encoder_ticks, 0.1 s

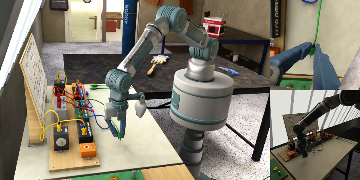R joints -42 59 70 -2 59 -51, 520 434 52, -8 -11 -99, -99 -6 9, 11. Torso joints 250. Base. Camera 630 1396 655, -15 -91 -38, -99 13 7
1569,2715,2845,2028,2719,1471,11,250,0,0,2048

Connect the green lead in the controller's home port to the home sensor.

1503,2714,2834,1844,2745,1511,0,250,0,0,2048
